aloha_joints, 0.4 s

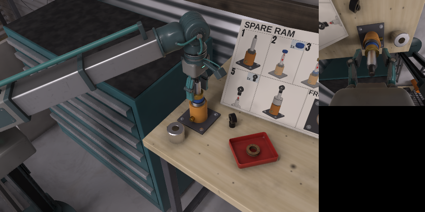R joints -54 101 186 186 0 -101 -121, 528 662 1011, 0 0 -100, -8 -100 0, 55. Torso joints 596. Base. Camera 960 117 1646, -54 47 -70, 74 66 -13
[-0.945, 1.755, 0.186, 0.186, 0.000, -1.757, -2.115, 0.57, 0.596, 0.000, 0.000, 0.000]

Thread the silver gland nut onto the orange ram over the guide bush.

[-0.941, 1.855, 0.192, 0.192, 0.000, -1.856, -2.222, 0.77, 0.597, 0.000, 0.000, 0.000]
